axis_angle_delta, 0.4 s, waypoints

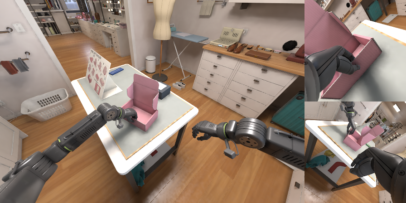R 395 -204 946, 10 10 -99, 70 70 14, 4, tips 13 31 105, 18 47 105, 4 48 105, -10 48 102, -23 49 91. L 550 112 861, 9 -10 -99, -68 72 -13, 0, tips 14 -36 103, 17 -46 105, 3 -44 104, -10 -41 102, -23 -42 92. Base. Head 0 43. Camera 136 -1 1403, 73 0 -68, 0 -100 0

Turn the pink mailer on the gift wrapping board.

right position: 0.0 0.0 0.0; gripper: 0.4; thumb: 0.0 -0.1 0.0; index: 0.0 0.1 0.1; little: -0.1 0.0 0.0
left position: 2.1 -3.6 0.1; rotation: -0.01 -0.02 1.00 29.1; gripper: 0.0; thumb: 0.2 -2.9 -1.7; index: -0.1 2.1 -1.0; middle: 0.1 0.9 -0.5; ring: 0.1 0.6 -0.3; little: 0.0 -0.1 0.0
base: 0.0 0.0 0.0
